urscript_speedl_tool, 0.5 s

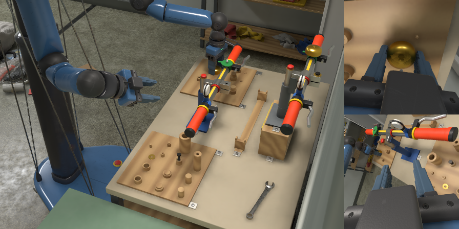R -68 800 1076, 70 50 51, 20 55 -81, 42. L 175 1075 1601, 0 100 0, 62 0 79, 51. Base. Camera 1088, -1 64 77, 100 1 0

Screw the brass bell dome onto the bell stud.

speedl(in_tool([0.000, 0.000, 0.000, 0.00, 0.00, 0.00]), a=5) # right
rq_move(141) # right
speedl(in_tool([-0.037, -0.043, -0.123, 0.11, -0.03, -0.01]), a=5) # left
rq_move(128) # left
set_base([0.000, 0.000, 0.000])
